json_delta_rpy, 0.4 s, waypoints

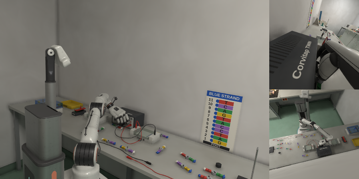R 681 357 32, 34 -16 -93, 0 -98 17, 0, tips 18 55 152, 26 79 157, 9 64 89, -15 61 80, -31 59 72. Base. Camera -521 -884 720, 71 68 -21, 70 -71 7

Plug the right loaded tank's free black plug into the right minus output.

{"arm": {"position": {"x": -0.8, "y": -0.4, "z": 1.2}, "rotation": {"roll": -0.4, "pitch": -0.1, "yaw": 0.3}, "thumb": {"thumb_x": 0.1, "thumb_y": -1.2, "thumb_z": 0.2}, "index": {"index_x": 0.0, "index_y": 0.8, "index_z": 0.1}, "middle": {"middle_x": 0.0, "middle_y": 0.0, "middle_z": -0.1}, "ring": {"ring_x": -0.3, "ring_y": 0.3, "ring_z": -0.2}, "little": {"little_x": 0.9, "little_y": -0.2, "little_z": 0.5}}, "base": {"forward": 0.7, "left": 0.2, "turn_left": 0.0}}
